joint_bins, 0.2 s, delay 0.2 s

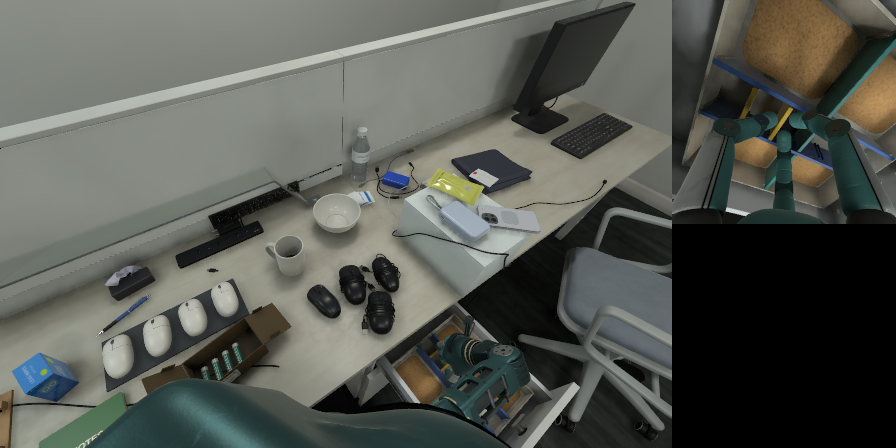R joints 16 17 65 40 -85 82, 471 -41 595, 2 -1 -100, -23 -97 0, 17, tips 0 -18 153, 14 8 152, -14 8 152. Torso joints 579. Base. Head 41 49. Camera 89 51 1471, 49 43 -76, 66 -75 0

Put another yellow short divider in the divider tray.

128 128 131 128 126 129 36 128 129 128 128 128 128 128 128 128 128 128 128 128 128 128
